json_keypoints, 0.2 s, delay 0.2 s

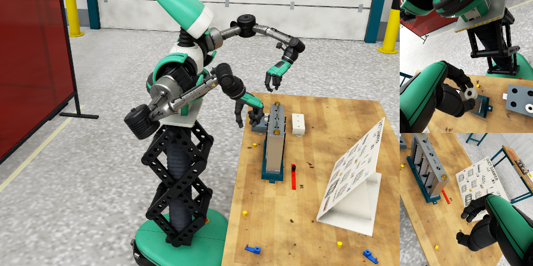R 313 -428 353, -2 -1 -100, 82 57 -2, 29, tips 16 25 124, 24 69 125, 7 69 125, -10 40 66, -21 39 59. L 395 134 255, -1 0 -100, 77 64 -1, 19, tips 14 -27 124, 24 -61 126, 7 -61 125, -10 -43 56, -22 -42 51. Base. Camera 374 -1695 1012, -15 86 -49, 98 18 0
{"right": {"points": [315.1, -426.7, 472.5, 292.9, -441.8, 353.0, 333.4, -413.7, 352.1], "thumb": [15.7, 24.5, 123.9], "index": [23.5, 68.8, 125.1], "middle": [6.6, 68.9, 125.3], "ring": [-10.1, 40.5, 66.0], "little": [-21.4, 39.3, 59.4]}, "left": {"points": [395.6, 133.9, 375.4, 409.6, 146.3, 255.3, 379.9, 121.5, 255.5], "thumb": [13.9, -27.3, 124.0], "index": [24.1, -61.3, 125.9], "middle": [6.7, -60.6, 124.7], "ring": [-10.1, -43.1, 55.7], "little": [-22.1, -42.0, 50.5]}, "base": [0.0, 0.0, 0.000]}

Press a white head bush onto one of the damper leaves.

{"right": {"points": [315.3, -426.7, 472.6, 293.1, -441.9, 353.1, 333.7, -413.7, 352.2], "thumb": [15.6, 24.5, 123.9], "index": [23.1, 68.6, 124.9], "ring": [-10.2, 40.4, 65.2], "little": [-21.2, 39.4, 59.4]}, "left": {"points": [409.4, 73.4, 433.8, 416.9, 81.9, 313.8, 400.2, 64.7, 313.9], "thumb": [16.2, -38.5, 121.7], "index": [22.7, -54.3, 123.7], "middle": [6.1, -57.6, 123.6], "ring": [-10.2, -43.3, 55.6], "little": [-21.4, -41.2, 51.2]}}
